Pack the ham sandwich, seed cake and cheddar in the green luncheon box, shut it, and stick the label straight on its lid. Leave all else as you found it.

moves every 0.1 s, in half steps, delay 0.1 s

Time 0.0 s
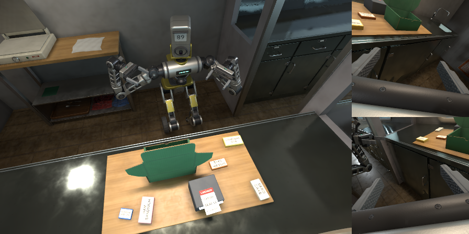C551 R444656452587525458458497409110e384712484 L553667447440520423420479557110e608724497

hold
R500496500 L500498500
R500488500e500488500 L500490500e500488500
R500478500e502478500 L500478500e500478500
R500470500e502470500 L500466500e500468502
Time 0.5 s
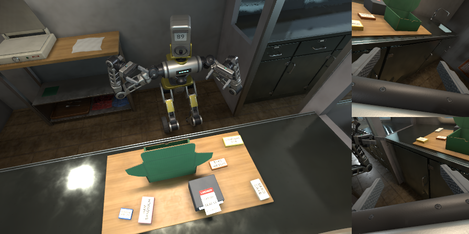C551 R444654452587525458458497409110e384711484 L553665447440520423420479557110e608723496

R500460500e500460500 L500460500e500460500
R500450500e496450499 L500452500e501450496
R500448500e496448501 L500448500e503448495
R500452500e498452501 L500452500e501452496
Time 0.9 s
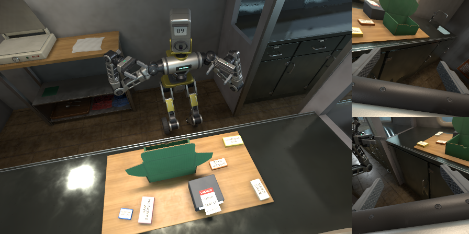C551 R445643452587526458458497409110e384699484 L553654447440520423420479557110e609711496

R500458500e500458500 L500458500e500458500
R500460500e500460500 L500458500e500460500
R500462500e502462500 L500462500e500462502
R500460500e502462499 L500460500e500462502
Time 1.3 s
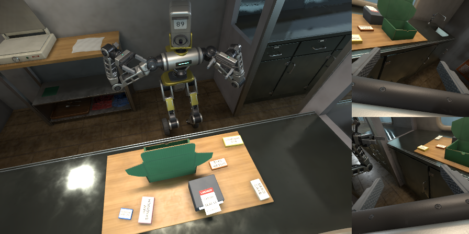C551 R445633452587526458458497409110e383690484 L553644447440520423420479557110e609701496

R500460500e500460498 L500458500e500458502
R500458500e500458500 L500458500e500458500
R500458500e500458500 L500460500e500460500
R500458500e500460500 L500460500e500460500
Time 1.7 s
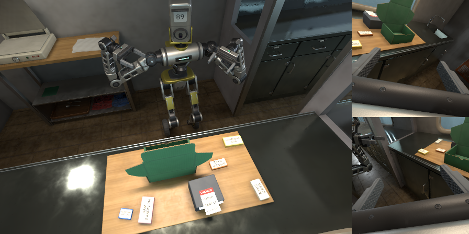C551 R445624452587526458458497409110e384680484 L553635447440520423420479557110e609692496

R500460500e500462500 L500460500e500460500
R500460500e500460500 L500458500e500460500
R500460500e500460500 L500460500e500460500
R500462500e500462500 L500462500e500462502
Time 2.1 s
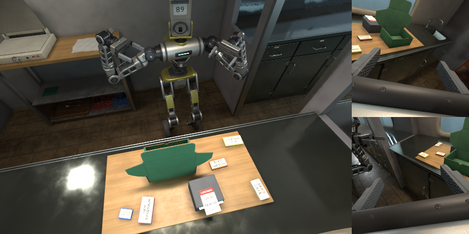C551 R445615452587526458458497409110e384671484 L553626447440520423420479557110e609683496

R500460500e500460500 L500460500e500460500
R500462500e500462500 L500460500e500462500
R500468500e502470499 L500468500e499470504
R500480500e506480500 L500480500e498480508
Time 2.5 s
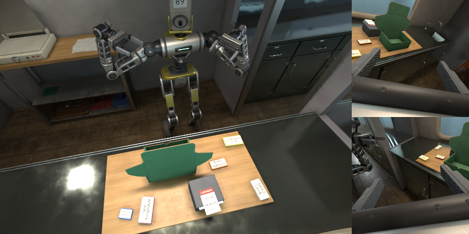C551 R445607452587525458458497409110e384663484 L553618447440520423420479557110e609675496

R500490500
R500498500 L500498500
hold
hold
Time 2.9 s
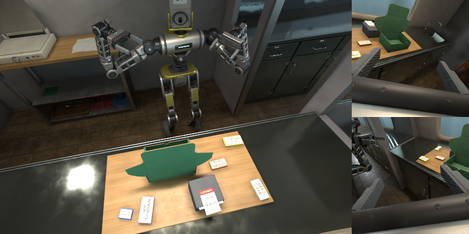C551 R444606452587526458458497409110e384662484 L553617447440520423420479557110e608674497

hold
B502500497
B509500487
B520500472
B532499457
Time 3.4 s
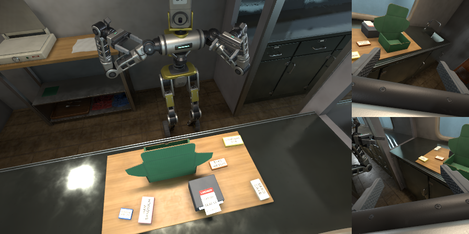C551 R443606451586525456455496411110e383662485 L551617443438520424422480559110e608674488

R499502496 B542498444
L497500495 B547497436
R498500500 L497500497 B549497433
B548497434
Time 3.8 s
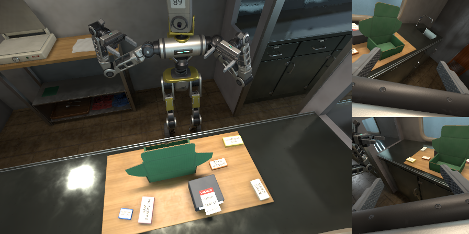C551 R434606445578526443442497418110e380662487 L540617421427520434431479570110e603674460

B544497439
B537498449
B527499463
R501498502 B516500478
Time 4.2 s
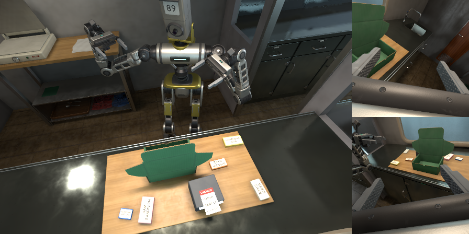C551 R421606439567526430428497430110e376662491 L520617396416520449445479581110e590674423

L503498505 B506500494
R502498500 L503498503 B502500509
B506500523
L502500499 B512500535
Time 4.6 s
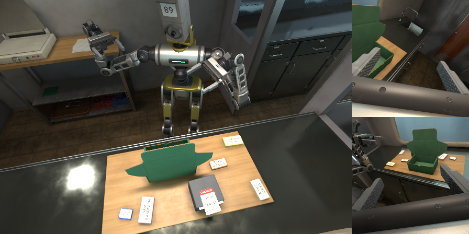C551 R419606437565525429427496432110e375662487 L518617391415520451447480582110e589674417

R501502494 B517500545
B520501555
L502500500 B522502563
B524502569
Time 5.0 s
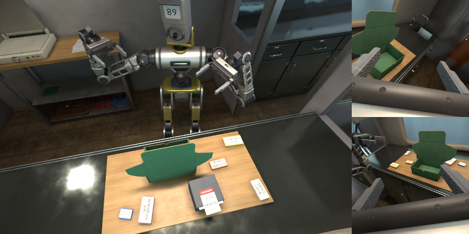C551 R428606417575525439438497422110e378662458 L532617387424520438435480573110e600674424

B526502573
L500500500 B527501575
B527501575
B526502573
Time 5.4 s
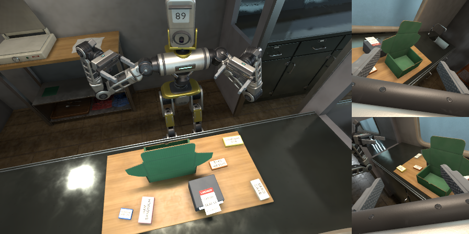C551 R444606394586526455455497411110e385662428 L553617385437520425422479559110e610674433

B524502568
B521502561
B518501553
B515500544
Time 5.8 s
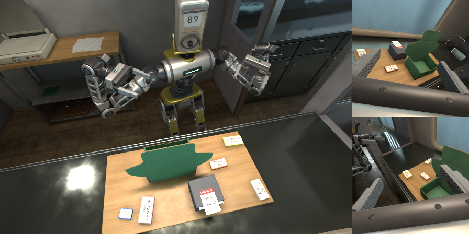C551 R469606371594526476476497403110e405662389 L576617388456520412411479540110e621674449

B512500533
L498500500 B507500520
L498500500 B503500508
R495500503
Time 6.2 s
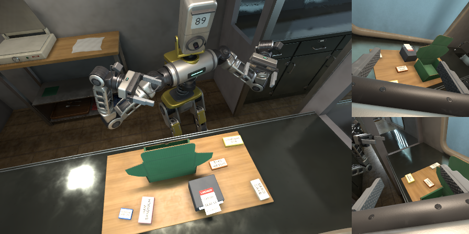C551 R479606364595526484485497401110e412662379 L585617390464520409408479532110e624674453

hold
hold
hold
R490510473500502506500
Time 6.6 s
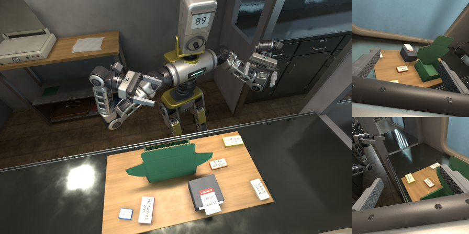C551 R479606364595526484485497401110e412662379 L585617390464520409408479532110e624674453

R479522445501504511500
R469532424504506516500
R464542415504506517500
R460550414502506517500
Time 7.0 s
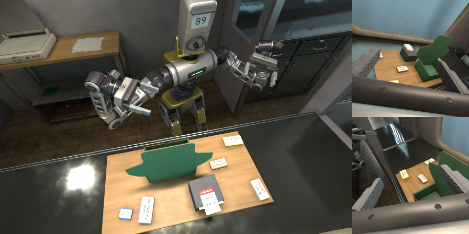C551 R475610354593533482482497402110e411662379 L585617390464520409407479532110e624674453

R457556415502504515500
R456562421503502513500
R456566427503500513500
R457572432503498511500
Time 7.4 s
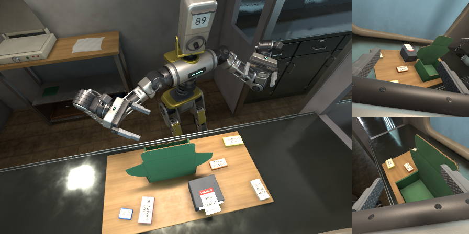C551 R466622336588543481481497402110e411662380 L585617390464520409407479532110e624674453

R458576436501498511500
R459580440501498511500
R460580445502496509500
R462584447502494509500e490486508
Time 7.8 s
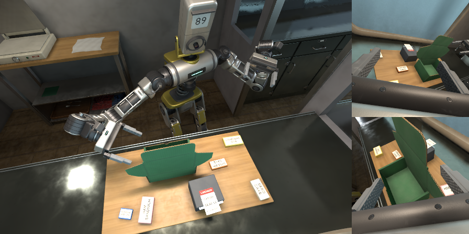C551 R455641320585551485484497401110e411663380 L585617390464520409407479532110e624674453

R465586450502494509500e484474506
R469588451500492508500e490470498
R471588451500492508500e502474484
R476582455500494510500e513482472
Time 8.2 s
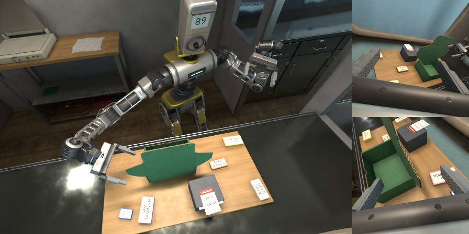C551 R448661309582556491490498401110e409657379 L585617390464520409407479532110e624674453

R484576459500494510500e523492465
R494572457501494513500e536496455
R503568453502496515500e546498448
R513560450501496519500
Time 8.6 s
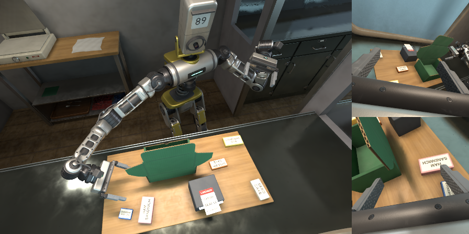C551 R445675300579562494494498400110e414656373 L585617390464520409407479532110e624674453

R531544442502498525500
R551524435502502532500
R554504439503506530500
R547490454502506523500
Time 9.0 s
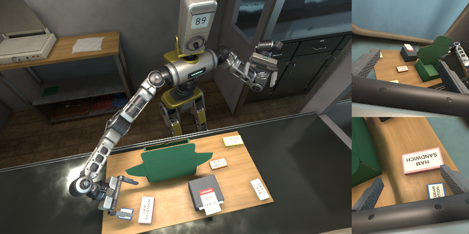C551 R453686286564577497496500400110e433651357 L585617390464520409407479532110e624674453

R527490476500504515500
R509496490
hold
hold
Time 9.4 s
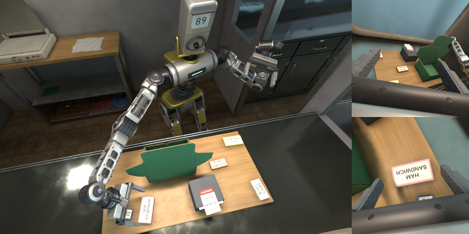C551 R458684282557582496493500400110e438648354 L585617390464520409407480532110e624674453

R508518500
R514536501
R516546500500498500500
R515544500
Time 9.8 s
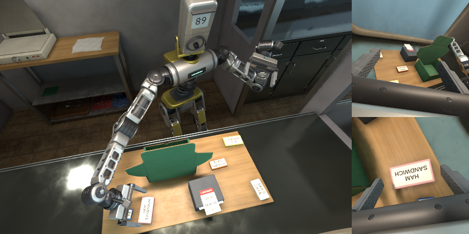C551 R460689282557582496494500400110e438652355 L585617390464520409407479532110e624674453

R513536499
R508528500
R506524500
R506520500
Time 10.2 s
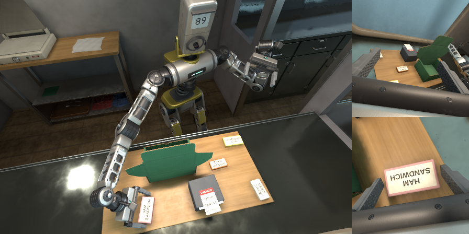C551 R462696282557582497494500400110e439655355 L585617390464520409407479532110e624674453

R504512499
hold
hold
R500500500500500500487
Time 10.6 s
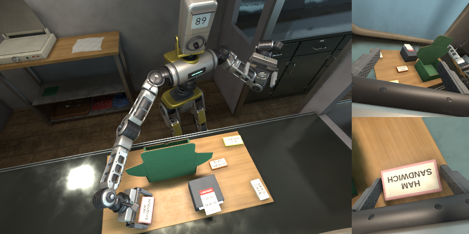C551 R463699282557582497494500400110e440656355 L585617390464520409407479532110e624674453

hold
hold
hold
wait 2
R494476500
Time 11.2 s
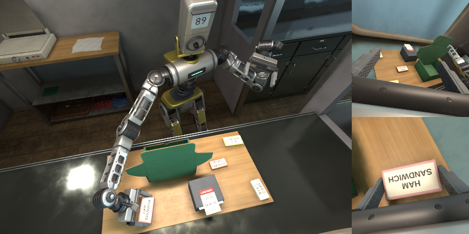C551 R463699282557582497494500400098e440656355 L585617390464520409407479532110e624674453

R485454500
R463444499500508508500
R439446497502516517500
R421446501504520524500
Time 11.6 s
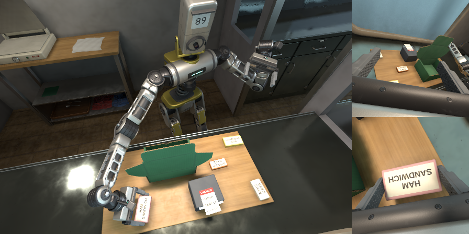C551 R459691281555583495492500400098e437652355 L585617390464520409407479532110e624674453

R417446512506524524500
R419446525504526524500
R427448537505528522500
R441450553506528518500
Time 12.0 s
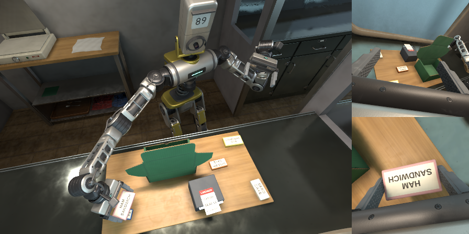C551 R439678285536593490472500404098e425646361 L585617390464520409407479532110e624674453

R456454567506530516500
R474458578507532512500
R493464585504534507500
R517472587501534502500
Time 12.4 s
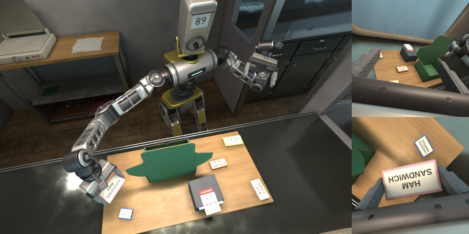C551 R431668300522597487450500413098e408639377 L585617390464520409408479532110e624674453

R538480586500534498500
R553492577498534493500
R562502567494534490500
R569506552492534490500
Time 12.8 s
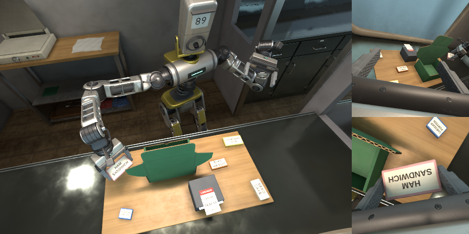C551 R439665318518596480429499430098e400621396 L585617390464520409408479532110e624674453

R573510539490532489500
R576514525486532488500
R579516516484532488500
R579518505484530490500
